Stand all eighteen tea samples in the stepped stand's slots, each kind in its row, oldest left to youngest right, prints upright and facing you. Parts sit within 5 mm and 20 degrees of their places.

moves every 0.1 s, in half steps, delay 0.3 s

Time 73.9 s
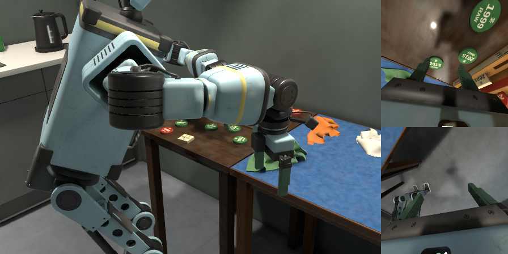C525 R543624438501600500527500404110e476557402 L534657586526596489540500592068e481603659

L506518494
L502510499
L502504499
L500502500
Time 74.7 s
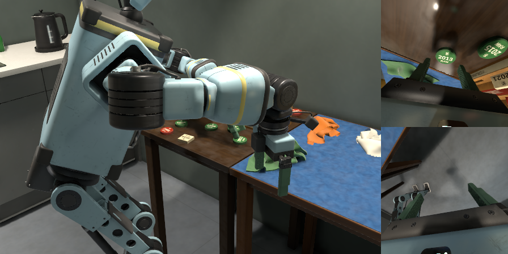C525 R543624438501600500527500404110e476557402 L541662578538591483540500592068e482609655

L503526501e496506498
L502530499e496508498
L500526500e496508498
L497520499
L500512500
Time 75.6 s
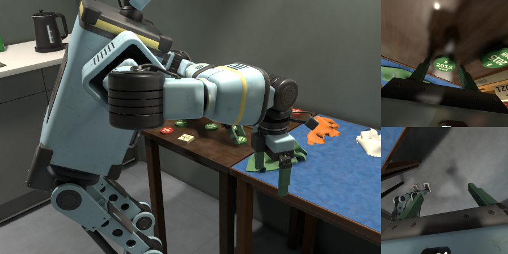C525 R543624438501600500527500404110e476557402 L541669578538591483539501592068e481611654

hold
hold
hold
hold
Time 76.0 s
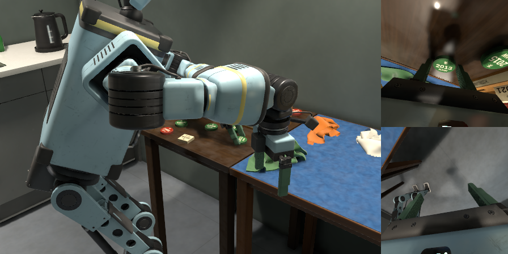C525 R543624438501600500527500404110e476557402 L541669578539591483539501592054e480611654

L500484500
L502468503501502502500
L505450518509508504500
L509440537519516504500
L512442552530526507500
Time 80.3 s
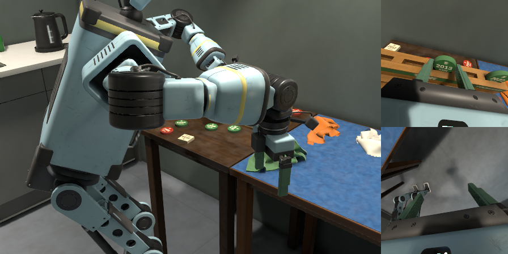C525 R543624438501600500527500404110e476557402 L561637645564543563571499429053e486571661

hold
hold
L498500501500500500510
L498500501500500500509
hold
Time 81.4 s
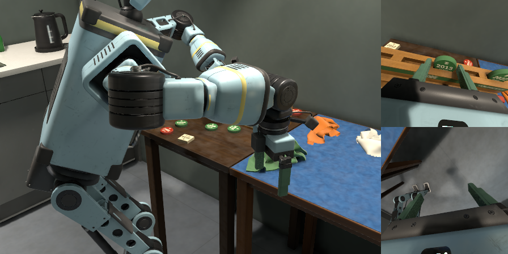C525 R543624438501600500527500404110e476557402 L561639645564543563571499429062e486572661

L450482458483496513506
L441500455469494522500
L438518454457492530500e475488523
L441528459450490534500e475494521
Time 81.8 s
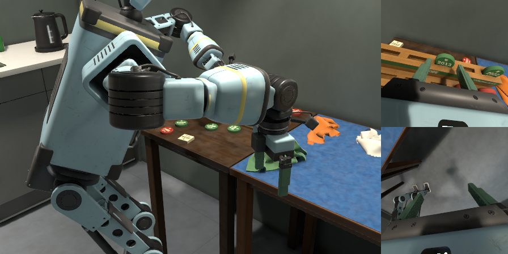C525 R543624438501600500527500404110e476557402 L556634640562548562571498430062e485570662

L445530462450490534500
L449532464450490534500
L451532465449490535500
L454532465449490535500
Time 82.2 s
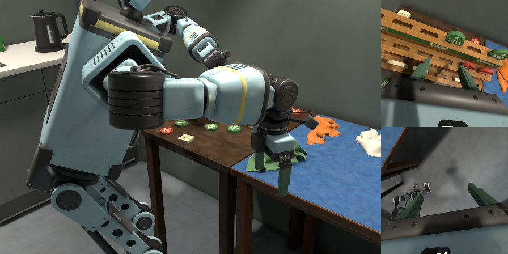C525 R543624438501600500527500404110e476557402 L545637632548573549576494435068e480567666

L454530465450490534500
L452530466451490536500
L452530466450490534500
L451534465450490534500
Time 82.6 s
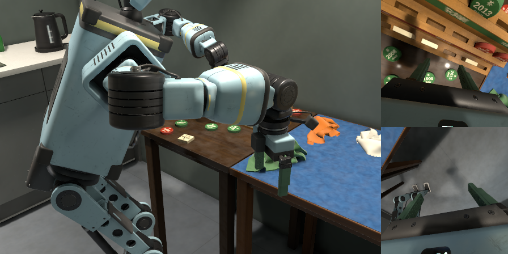C525 R543624438501600500527500404110e476557402 L532645623520597517583492445068e474570671

L451538465452490533500
L456542469461492527500e484538505
L464544473471494521500e489532502
L477540482481496512500e496524500
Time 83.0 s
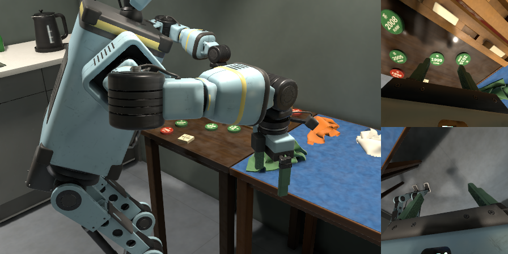C525 R543624438501600500527500404110e476557402 L523650617497599486588496453068e468577675

L485534491490498506500
L493520497495498503500
L499510498
hold
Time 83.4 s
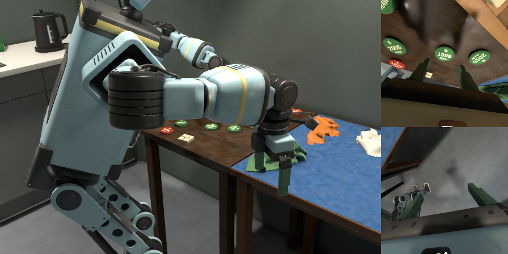C525 R543624438501600500527500404110e476557402 L515660611482591463591500458068e466584676

L500502500
hold
hold
hold
L498514501501502502500
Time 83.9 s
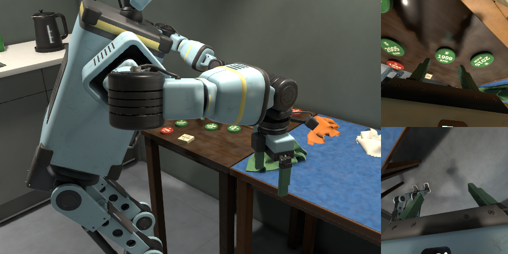C525 R543624438501600500527500404110e476557402 L515662611482590461591500458068e466586675

L498526501
L500530500
L500526500
L500520500502500499500
L500512500
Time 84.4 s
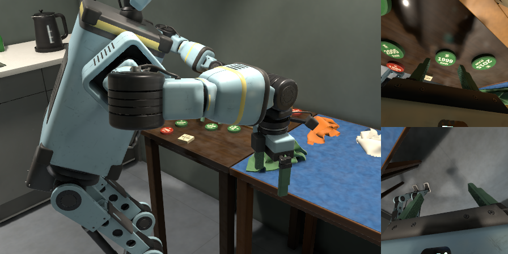C525 R543624438501600500527500404110e476557402 L514664611481590462591501458068e466588675

L500506500
hold
hold
L500500500500500500474
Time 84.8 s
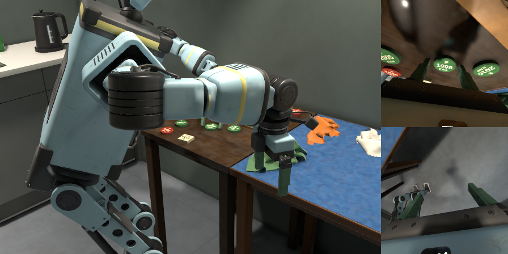C525 R543624438501600500527500404110e476557402 L514669611481591462590501457068e467590674

hold
hold
hold
hold
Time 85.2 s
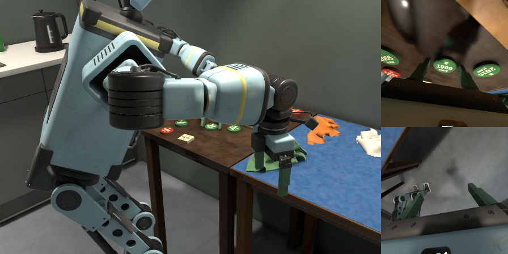C525 R543624438501600500527500404110e476557402 L514670611481591462591501458066e467590674

hold
L500484500
L500466504502502499500
L503446524507502496500
L503436546515504490500e474456519
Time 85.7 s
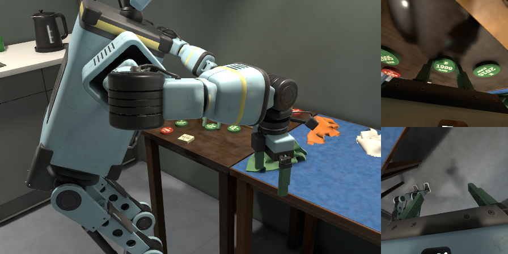C525 R543624438501600500527500404110e476557402 L514670611481591462591501458053e467590674

L505436571529506479500e465446523
L505442587543508470500e458444524
L505452589548510467500
L509458585550510466500
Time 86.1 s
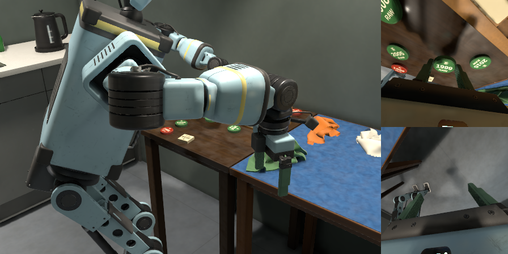C525 R543624438501600500527500404110e476557402 L515659616484593468590500456053e464584677

L509460582553510464500
L508462580553510464500
L509462577553510464500
L509464577554510466500
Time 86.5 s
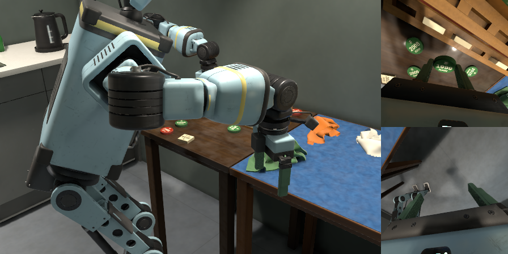C525 R543624438501600500527500404110e476557402 L516649634507600500586494449053e454575682

L508462580554510466500
L508460583551510465500e453502511
L507458590551510465500
L508458594550510466500
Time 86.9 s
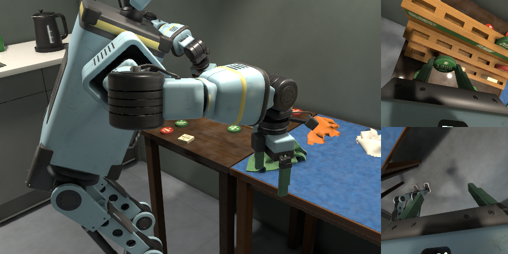C525 R543624438501600500527500404110e476557402 L519640651534587536579494440053e446573684

L506470591539508473500
L505486579526506481500
L505502556515504490500
L506514532508502495500
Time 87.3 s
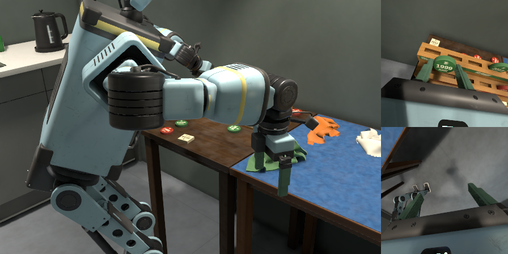C525 R543624438501600500527500404110e476558402 L521632670557557559573497432053e434575686

L505514516
L503510508
hold
hold
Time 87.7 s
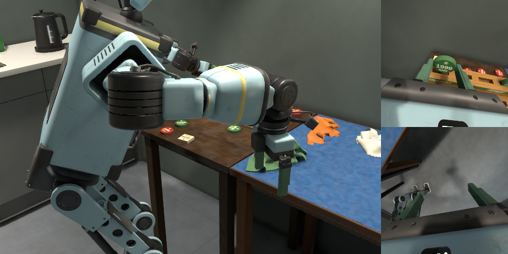C525 R543624438501600500527500404110e476558402 L522631683564543564571500430053e427577687

hold
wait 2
L502506499
L502514499
L501514502
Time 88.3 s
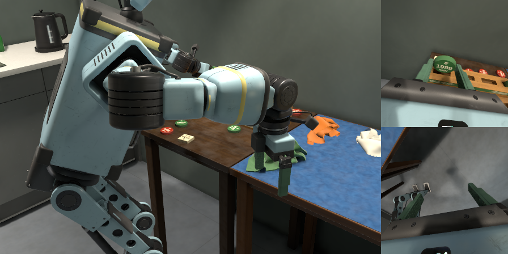C525 R543624438501600500527500404110e476558402 L522633684564542564571499430053e427578687

L501512502
L500512500
L499514498
L500514500
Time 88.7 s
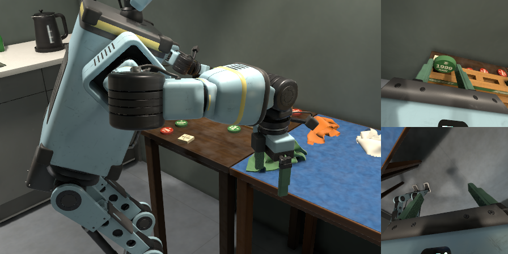C525 R543624438501600500527500404110e476558402 L523635684564542564571500430053e428578687

L500512500
hold
L500502500
hold
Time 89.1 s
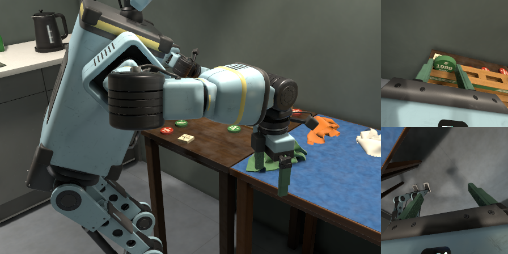C525 R543624438501600500527500404110e476558402 L522638684564542564571500430053e430579687

hold
L500500500500500500510
L500500500500500500509
hold
hold
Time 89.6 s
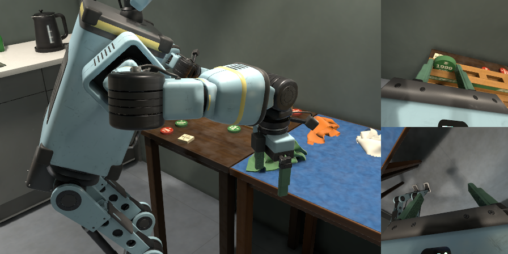C525 R543624438501600500527500404110e476558402 L523638684564542564571499430054e430579687

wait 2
L493488493
L487474487
L486454490497502502500e472480501
L495444503492502510500e465478501
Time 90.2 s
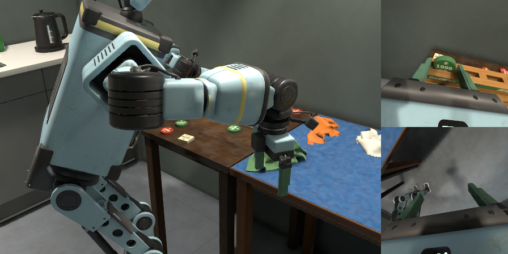C525 R543624438501600500527500404110e476558402 L522638684564542564571499430062e430579687

L523464535482502521500e481480500
L546496565473504529500e507480500
L556522573468506535500
L551544565464506537500
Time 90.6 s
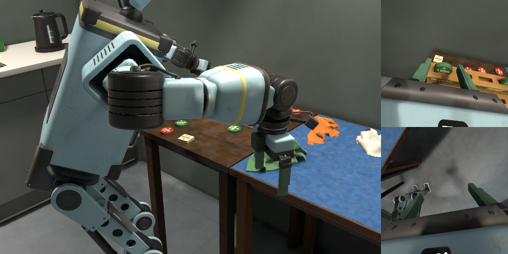C525 R543624438501600500527500404110e476557402 L521629683562548562570500429062e424576687

L544556555463506538500
L537564547464506537500
L532568539468506535500
L527568535472504530500
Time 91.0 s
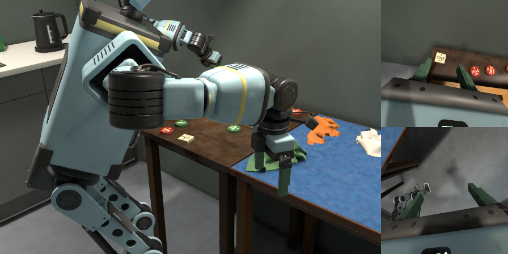C525 R543624438501600500527500404110e476557402 L532635698548576545568501426062e431572687

L524566530476504525500
L519568526482502521500
L515562519488502515500
L509548514
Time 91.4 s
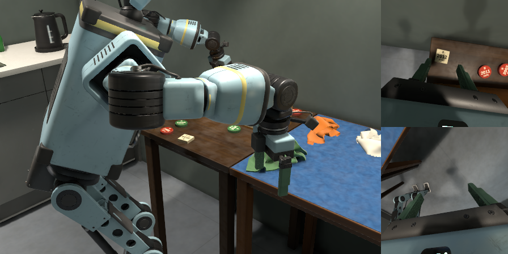C525 R543624438501600500527500404110e476557402 L539650707528593524564500424062e449572683

L504532507498500501500
L502518503500500500500
L501508502
hold
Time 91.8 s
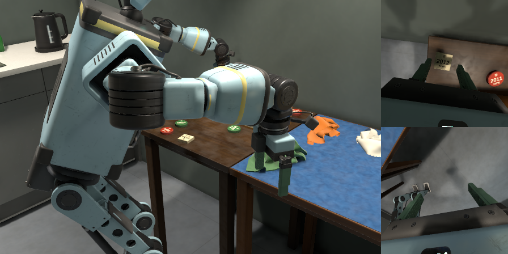C525 R543624438501600500527500404110e476557402 L542661710519597516563500423062e462580678

hold
hold
hold
hold
L498514501500498500500
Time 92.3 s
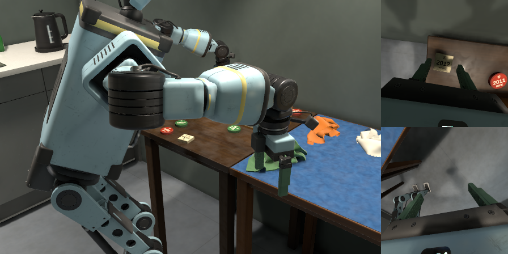C525 R543624438501600500527500404110e476557402 L542663710519597516563500423062e464582677

L497528502500496500500e508508495
L497532502
L500524500500498500500
L500518500
L500512500
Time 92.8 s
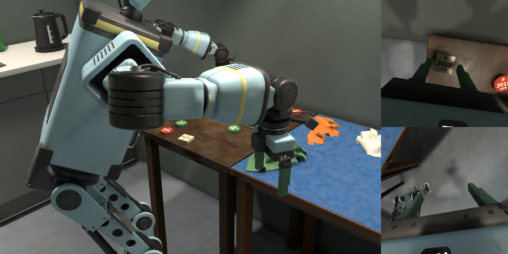C525 R543624438501600500527500404110e476557402 L542667711519597516565500424062e464583677

L500506500
L500504500
hold
L500500500500500500474
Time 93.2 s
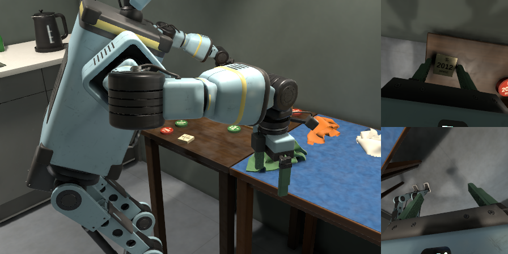C525 R543624438501600500527500404110e476557402 L542670711519597516565500424062e466585676

hold
hold
hold
hold
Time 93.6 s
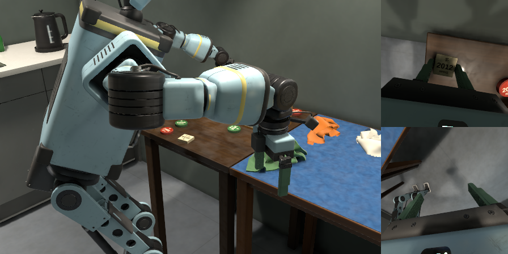C525 R543624438501600500527500404110e476557402 L542671711519597516565500424048e466586675

hold
L500484500
L499464498
L498438489
L495420477
L490400461498496501500e461440520
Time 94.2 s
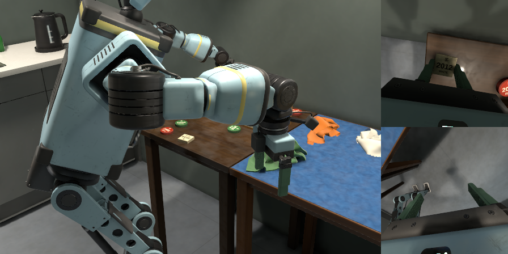C525 R543624438501600500527500404110e476557402 L542671711519597516565500424047e465585676

L486392445498494501500e459432517
L484392430500492500500
L480398420498490501500
L476410411498488501500
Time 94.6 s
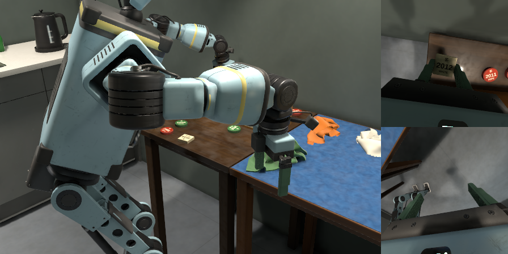C525 R543624438501600500527500404110e476557402 L541653706519597517566500425047e459575680

L476420402499486503500
L474434391499484503500e491464496
L471448383498484501500
L469468377498486501500
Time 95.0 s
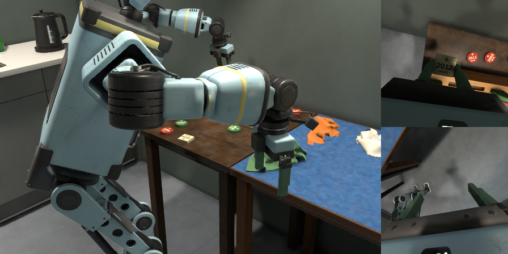C525 R543624438501600500527500404110e476557402 L536631690518597518571500430047e450564682

L469488373498484501500
L469512373499484503500e538486485
L468534376499484503500e549490481
L471554383498486501500e559494474
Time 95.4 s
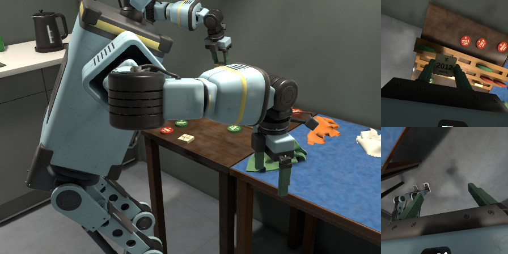C525 R543624438501600500527500404110e476557402 L530620666516597520579500438047e449558682

L472570392498486501500
L476580402500486500500
L475594409498488501500
L480602420498492501500
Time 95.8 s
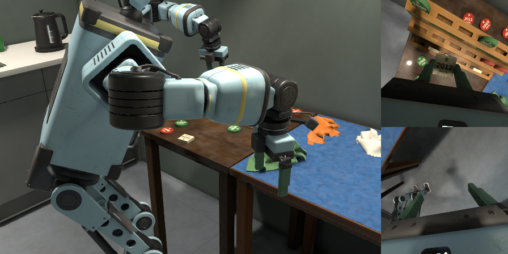C525 R543624438500600500527500404110e476558402 L523626640513597522585501448047e458556678

L483606432500492500500
L486596452e553550464
L490580469499498498500
L495558482
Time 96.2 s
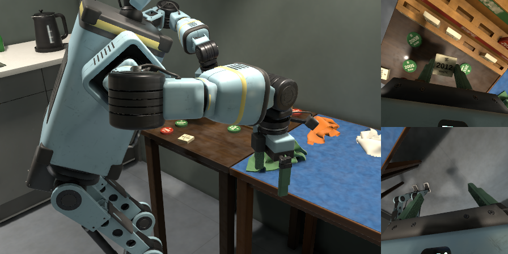C525 R543624438501600500527500404110e476557402 L518642622511597523589501455047e474564670

L496542490
L498524497500498500500
L499512498
L500504500
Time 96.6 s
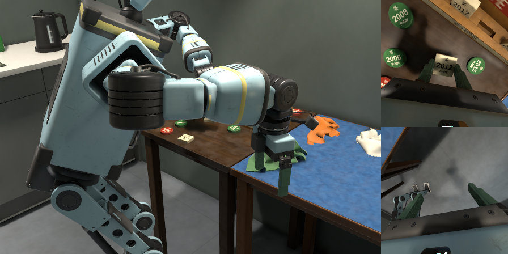C525 R543624438501600500527500404110e476557402 L515662613510597523591501458047e483574663

hold
hold
hold
hold
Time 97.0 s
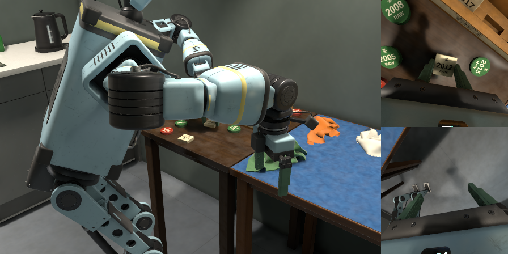C525 R543624438501600500527500404110e476557402 L515666612510597523591500458047e484576663

L502510499500502500500
L502518499
L500518500
L500512500
L500508500
L500506500
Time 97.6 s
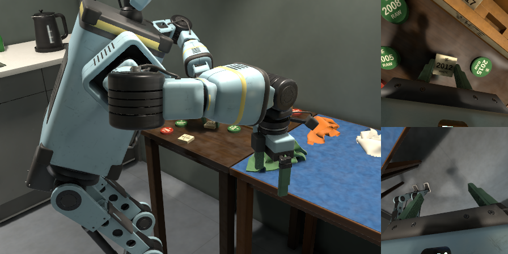C525 R543624438501600500527500404110e476557402 L515668612510597523591501458047e484577662

hold
hold
hold
L500500500498500501510
